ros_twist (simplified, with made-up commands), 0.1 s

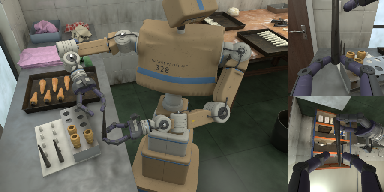R 478 -253 294, 60 66 -46, -74 67 0, 26, tips 0 -22 146, 0 21 147. L 502 -218 185, 45 -89 -7, -89 -46 5, 16, tips 0 15 146, 0 -17 146. Base. Camera 1025 70 863, -75 -19 -63, -24 97 0

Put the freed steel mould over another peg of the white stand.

right_twist: {linear: {x: 0.034, y: 0.085, z: -0.030}, angular: {x: -0.20, y: -0.30, z: 0.18}}
right_gripper: {position: 0.027}
right_thumb: {thumb_x: 0.000, thumb_y: 0.000, thumb_z: 0.000}
right_index: {index_x: 0.000, index_y: 0.000, index_z: 0.000}
left_twist: {linear: {x: 0.000, y: 0.000, z: 0.000}, angular: {x: 0.00, y: 0.00, z: 0.00}}
left_gripper: {position: 0.000}
left_thumb: {thumb_x: 0.000, thumb_y: 0.000, thumb_z: 0.000}
left_index: {index_x: 0.000, index_y: 0.000, index_z: 0.000}
cmd_vel: {linear: {x: 0.000, y: 0.000}, angular: {z: 0.00}}
